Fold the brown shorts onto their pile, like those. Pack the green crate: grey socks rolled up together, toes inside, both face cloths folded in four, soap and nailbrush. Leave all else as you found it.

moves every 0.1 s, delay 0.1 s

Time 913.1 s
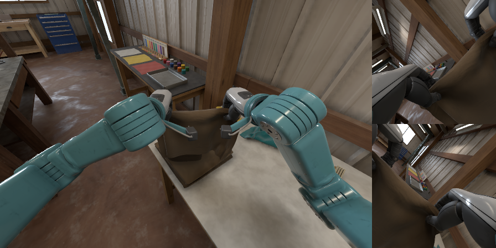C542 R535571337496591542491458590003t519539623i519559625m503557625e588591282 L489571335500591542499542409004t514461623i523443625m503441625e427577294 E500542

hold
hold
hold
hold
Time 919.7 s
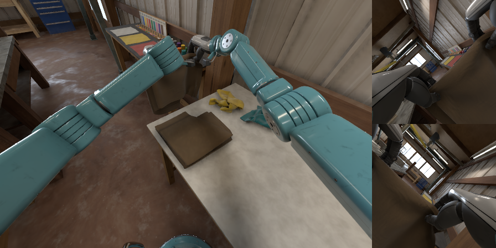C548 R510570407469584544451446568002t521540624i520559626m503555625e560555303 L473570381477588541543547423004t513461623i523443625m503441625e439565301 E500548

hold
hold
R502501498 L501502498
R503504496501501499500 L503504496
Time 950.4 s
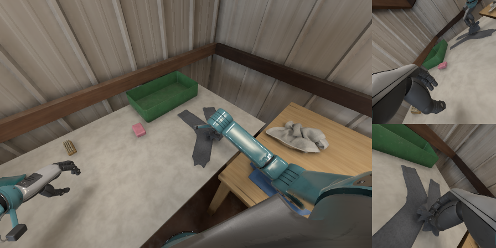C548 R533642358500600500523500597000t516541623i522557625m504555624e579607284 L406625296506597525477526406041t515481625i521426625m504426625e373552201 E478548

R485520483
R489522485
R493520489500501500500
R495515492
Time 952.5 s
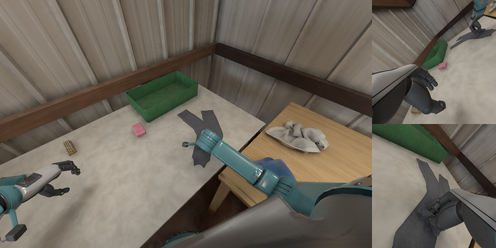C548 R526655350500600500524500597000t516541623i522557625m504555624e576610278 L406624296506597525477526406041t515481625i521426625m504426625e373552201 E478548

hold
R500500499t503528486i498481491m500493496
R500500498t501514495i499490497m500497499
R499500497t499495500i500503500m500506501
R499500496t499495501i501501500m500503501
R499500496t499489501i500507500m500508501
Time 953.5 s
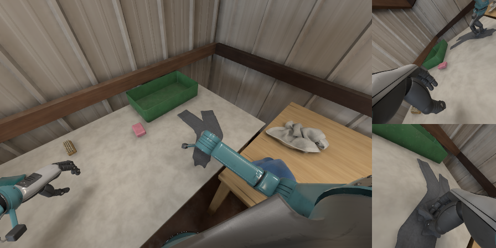C548 R526655348500600500524500597021t515529624i521564625m504564625e576611276 L406624296506597525477526406041t515481625i521426625m504426625e373552201 E478548

R499500497t500499500i500501500m500501500
R499500497t500494500i500506500m500507500
R499501497t500499500i500501500m500501500
R499501497t500494500i500506500m500506500
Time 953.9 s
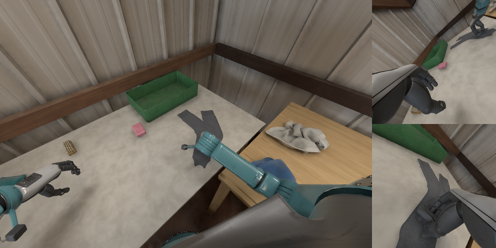C548 R525655346500600500524500597028t515525624i521568625m504569625e576611275 L406624296506597525477526406041t515481625i521426625m504426625e373552201 E478548

R499500497t500499500i500501500m500501500
R500500496t500494500i500506500m500506500
R500500497t500499500i500501500m500501500
R500500497t500494500i500506500m500506500
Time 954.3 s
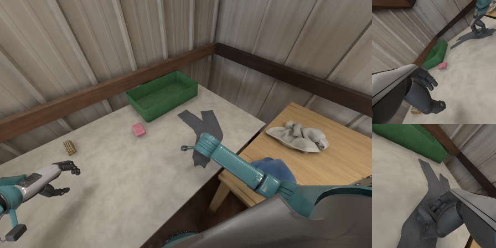C548 R525655345500600500524500597037t515521624i521573625m504573625e577611275 L406624296506597525477526406041t515481625i521426625m504426625e373552201 E478548

R499500497t500499500i500501500m500501500
R499500497t500494500i500505500m500506500
R499500497t500499500i500501500m500501500
R499500497t500494500i500505500m500505500
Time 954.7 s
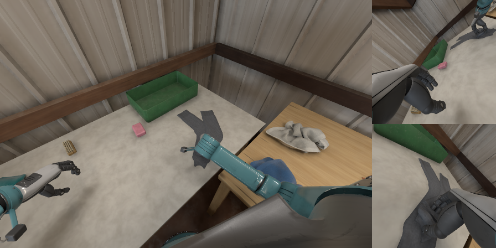C548 R525655344500600500524500597045t515517624i521577625m504577625e577611274 L406624296506597525477526406041t515481625i521426625m504426625e373552201 E478548

R499500497t500499500i500501500m500501500
R499500497t500494500i500505500m500505500
R499500497t501499500i500501500m500501500
R500500497t501494500i500505500m500505500
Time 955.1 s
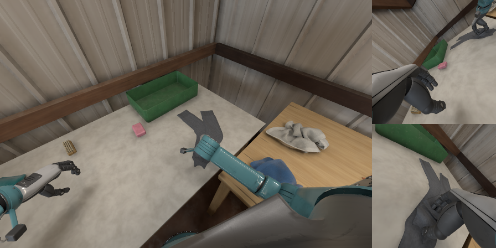C548 R524655343500600500524500597053t515513624i521581626m504581625e576612273 L406624296506597525477526406041t515481625i521426625m504426625e373552201 E478548

R500500497t500499500i500501500m500501500
R500500497t500494500i500505500m500505500
R499500497t500490500i500510500m500510500
Rt500489500i500511500m500511500
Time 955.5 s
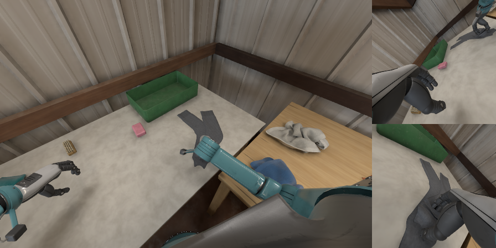C548 R524655341500600500524500597061t515509624i521585626m504585625e577612272 L406624296506597525477526406041t515481625i521426625m504426625e373552201 E478548

R500500499
hold
hold
hold
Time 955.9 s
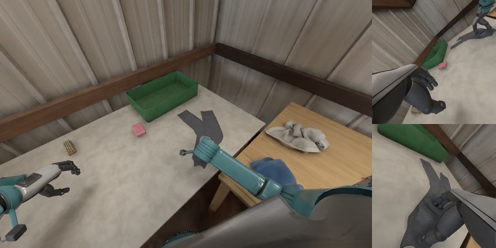C548 R524655341500600500524500597080t515499624i521594626m504594625e577612272 L406624296506597525477526406041t515481625i521426625m504426625e373552201 E478548

R500501500
R500502500
R500502500
R500502500
R500503500
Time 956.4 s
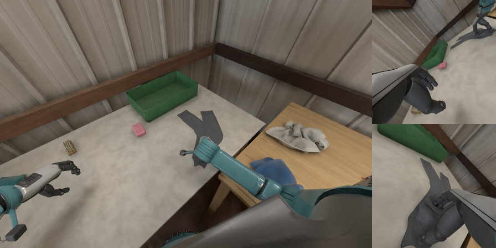C548 R524656341500600500524500597080t515499624i521594626m504594625e577612272 L406624296506597525477526406041t515481625i521426625m504426625e373552201 E478548

hold
Rm501500500
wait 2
Rt500503500i500497499m500498500
Rt500506500i500497500
R500502501t500501500i500499500m500499500
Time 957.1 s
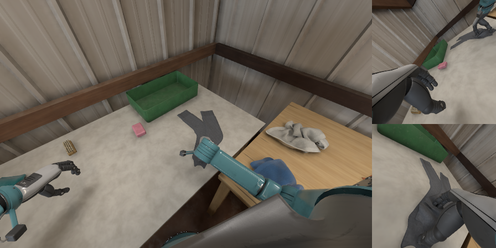C548 R524656341500600501524499597076t515502624i521593625m504593625e577612272 L406624296506597525477526406041t515481625i521426625m504426625e373552201 E478548

Rt500500501i500499500m500499500
R500502500t500501500i500497500m500496501
Rt500507500i500496500m500498500
R500503500t500498499i500498500
Rt500501500i500497500m500499500
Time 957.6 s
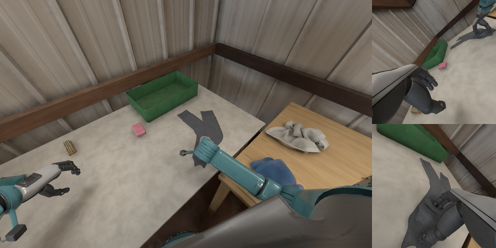C548 R524656341500600501524499597070t515505625i521590625m504591625e577612272 L406624296506597525477526406041t515481625i521426625m504426625e373552201 E478548

Rt500512500i500490500m500494500
R500502499t501525499i499483500m500490500
Rt502532495i499477498m500487499
R500503499t501522496m500489500
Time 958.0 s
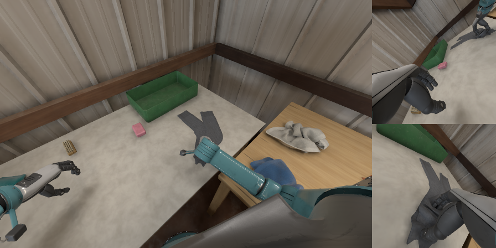C548 R524656342500600501524499597046t515521624i521579625m504583624e577612272 L406624296506597525477526406041t515481625i521426625m504426625e373552201 E478548

Rt501509497m500493499
R500502500t499494501i500501500m500500501
Rt499480504i501512502m500507502
Rt499476503i501517502m500510502
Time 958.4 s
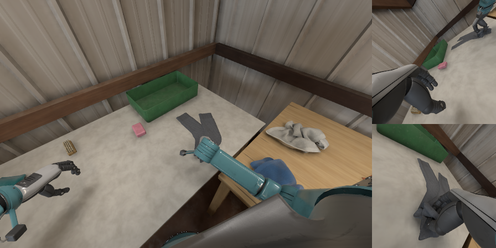C548 R524656342500600500524500597025t516531622i520568624m504575624e576612272 L406624296506597525477526406041t515481625i521426625m504426625e373552201 E478548

Ri501516501m500510501
Rt500490500i501512500m500508500
Ri500508500m500505501
hold
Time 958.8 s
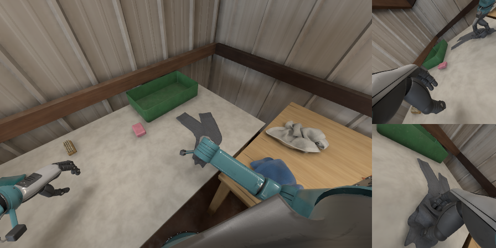C548 R524656342500600501524499597060t515510624i521585625m504585625e576612272 L406624296506597525477526406041t515481625i521426625m504426625e373552201 E478548

Rt500502500i500498500m500498500
Rt500510500i500494500
R501502501t501521498i500487500m500494500
Rt502529494i499481498m500491499
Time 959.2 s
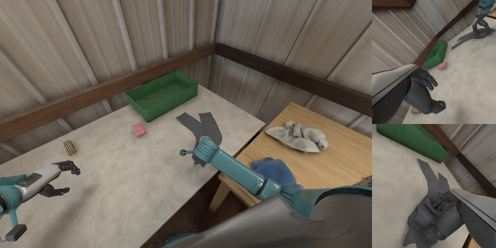C548 R524656342500600501524499597049t516519624i521582625m504583625e576612272 L406624296506597525477526406041t515481625i521426625m504426625e373552201 E478548

R500503499t502528493i499480497m500489499
R500503499t501514496i500487498m500491499
Rt499501501i500495500m500494500
R500502500t499494504i500500501
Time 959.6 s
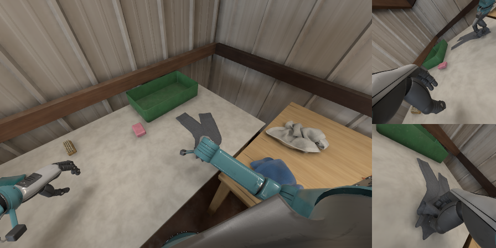C548 R524656342500600500524500597011t517542619i521565623m504572623e576612272 L406624296506597525477526406041t515481625i521426625m504426625e373552201 E478548

Rt499493503i500501501m500498501
R500503500t499494502i500502501
hold
Rt499493502i501505501m500502501
Rt499487502i501509501m500506501
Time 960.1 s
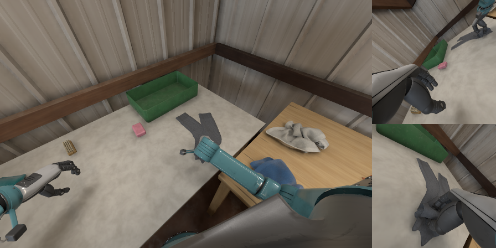C548 R524656342500600501524499597020t515532623i521565624m504569624e576612273 L406624296506597525477526406041t515481625i521426625m504426625e373552201 E478548

Rt500485501i501511501m500507501
R501503500t500487500i500511501m500507501
Rt500490500i500509501m500506501
R501502500i500507501
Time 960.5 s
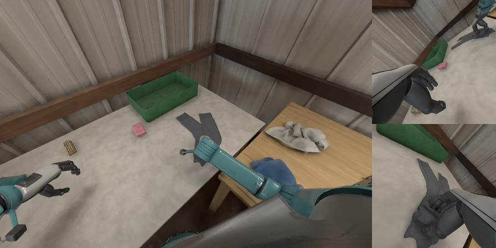C548 R524656342500600501524499597044t515517624i521575625m504576625e576612273 L406624296506597525477526406041t515481625i521426625m504426625e373552201 E478548

Rt500499500i500506501m500504501
R501503500t500503500i500501500m500501500
Rt501516498i500492499m500496499
Rt502528494i500482497m500491498
Rt503534489i499477494m500488497
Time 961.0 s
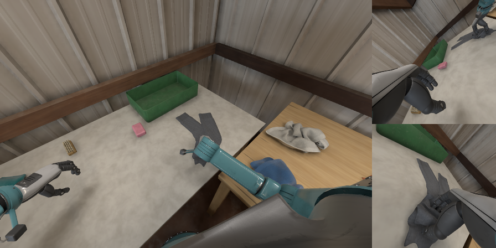C548 R524656342500600501524499597036t515524623i521574625m504576624e576612273 L406624296506597525477526406041t515481625i521426625m504426625e373552201 E478548

Rt503527490i499480494m500488497
R501501500t501511496i500490497m500492499
R501501501t500503500i500494499m500497501
R500502501t500498502i500497501m500499502
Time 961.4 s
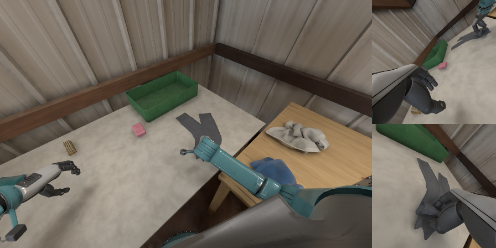C548 R524656342500600500524500597006t517542619i521562623m504564622e576612273 L406624296506597525477526406041t515481625i521426625m504426625e373552201 E478548

Rt499496503i500498501
Rt499495502i500500501
Rt499497501
Rt499495501i500503501m500502501
R500502500t499491502i501507502m500505502
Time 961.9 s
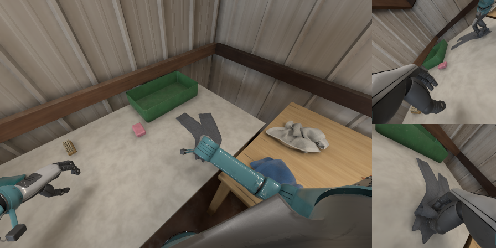C548 R524656343500600500524500597012t516535623i520561624m504563624e576612273 L406624296506597525477526406041t515481625i521426625m504426625e373552201 E478548

Rt499490502i501509502m500506502
Rt500492501i501509501m500506501
Ri500508501m500505501
Ri500507501
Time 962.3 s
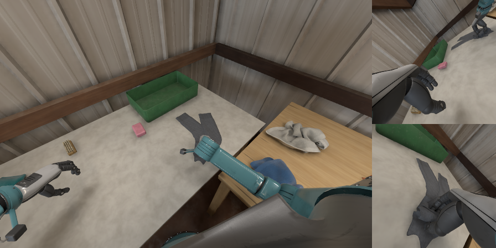C548 R524656343500600500524500597028t515525624i521567625m504569625e576612273 L406624296506597525477526406041t515481625i521426625m504426625e373552201 E478548

R501502500i500506501
Rt500502500i500500501m500499501
Rt501509499i500496500m500498500
Rt502520495i500488497m500494498
Rt502527491i499483495m500491497
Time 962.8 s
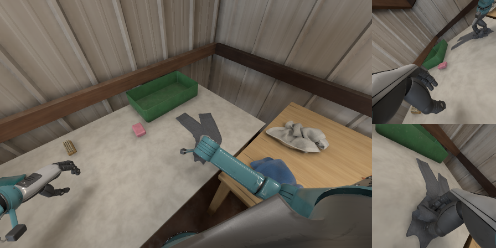C548 R524656343500600500524500597023t516530624i521567625m504568625e576612273 L406624296506597525477526406041t515481625i521426625m504426625e373552201 E478548

R500502500t502525490i499483494m500491497
Rt502517493
R500502501t502514494i500489496m501495499
Rt501510496i500491498m501497500
Rt500506498i500495499m500498500
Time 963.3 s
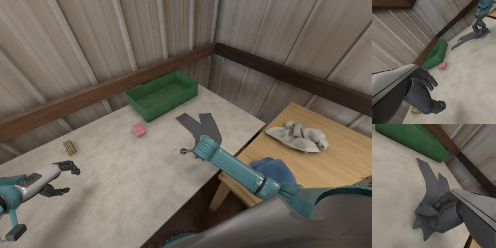C548 R524656343500600500524500597006t516540621i521560623m504561623e576612273 L406624296506597525477526406041t515481625i521426625m504426625e373552201 E478548

R500502500t500502500i500497500m500499501
Rt500505499i500495499m500498500
hold
Rt501512496i500492498m500496499
R501502501t502523490i500485494m500493497
Rt503529486i499481492m500490496
Rt503529485i499480491
R500502501m501490496
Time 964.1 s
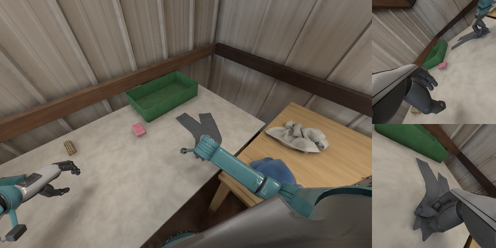C548 R524656343500600500524500597005t516540622i520559624m504559624e576612273 L406624296506597525477526406041t515481625i521426625m504426625e373552201 E478548

Rt503529485i499479491
R500503501
Rt503530485m500489496
R500502500i492483492
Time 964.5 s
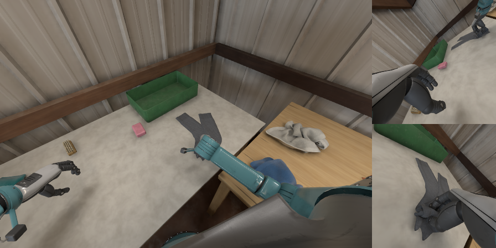C548 R525656344500600500524500597002t516540622i528555624m505560624e576612274 L406624296506597525477526406041t515481625i521426625m504426625e373552201 E478548

hold
Rt504530484i493481491m500488495
Ri498479490
hold
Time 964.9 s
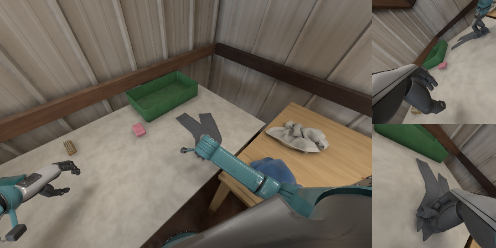C548 R525656344500600500524500597002t515541622i526556624m504559624e576612274 L406624296506597525477526406041t515481625i521426625m504426625e373552201 E478548

Rt505530484i493482492m501488495
Ri496480491
R500501500
R500498500
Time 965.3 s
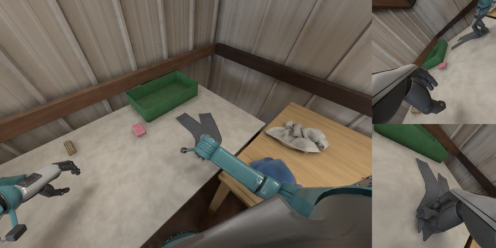C548 R525656344500600500524500597002t512541622i520557624m504559625e576612274 L406624296506597525477526406041t515481625i521426625m504426625e373552201 E478548

R500491502t508531484i501479490
R500481505m501487495
R500471507
R500463508i500478490
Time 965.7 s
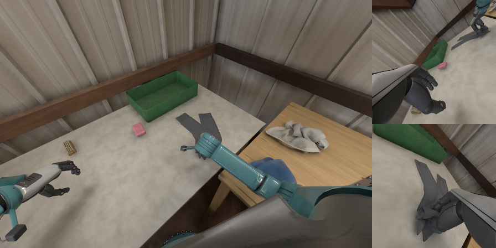C548 R525651345500600500524500597002t512541622i520557625m504560625e576611276 L406624296506597525477526406041t515481625i521426625m504426625e373552201 E478548

R499459509501499500500m500487494
R497458511502496500500
R496458512503494500500m500487494e500490521
R495458512504492500500m501487494
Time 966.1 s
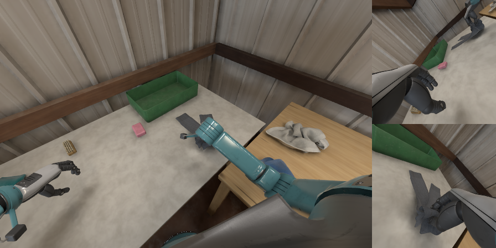C548 R524634349500600502520498598002t513541623i522556625m503559625e575608283 L406624296506597525477526406041t515481625i521426625m504426625e373552201 E478548

R495459511504491500500t507532483
R494459511504490500500
R494459512505490499500
R494459512505490499500i497478489
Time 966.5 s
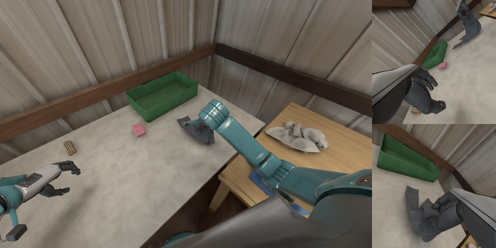C548 R522616354499600508507492599002t513541623i522556625m504559625e574604292 L406625296506597525477526406041t515481625i521426625m504426625e373552201 E478548

R494459511505489500500
R492460508505487501500
R491464504505485501500
R491470501505484502500e506489513
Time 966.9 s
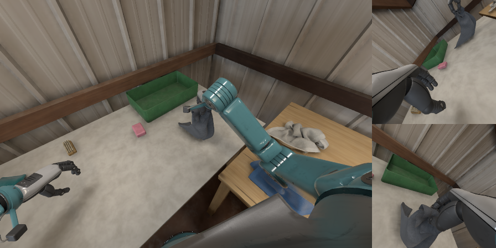C548 R518599358497599515490484598001t514541623i522557625m504559625e574599299 L406625296506597525477526406041t515481625i521426625m504426625e373552201 E478548

R491475498504483502500e508490509
R490480495503483502500e507493506
R490482494503483502500
R490484493503483503500
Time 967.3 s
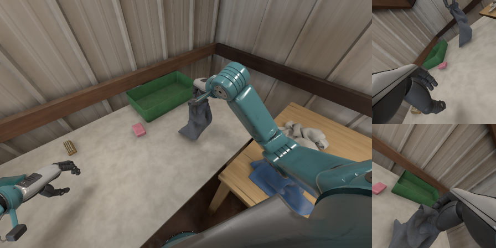C548 R514589357491598520467478592001t514541623i522557625m504558625e577595302 L406624296506597525477526406041t515481625i521426625m504426625e373552201 E478548

R491484494503483503500m501487494
R491485493503483502500
R490485493503483502500
R490486493503483503500
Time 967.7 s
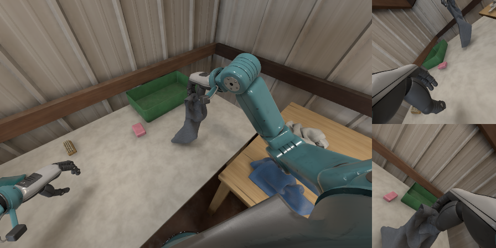C548 R510583355483596521446473580001t515541623i522557625m504558625e579593304 L406624296506597525477526406041t515481625i521426625m504426625e373552201 E478548

R491486493502483503500
R491485493502483502500
R490485494503483502500
R490485494503483503500
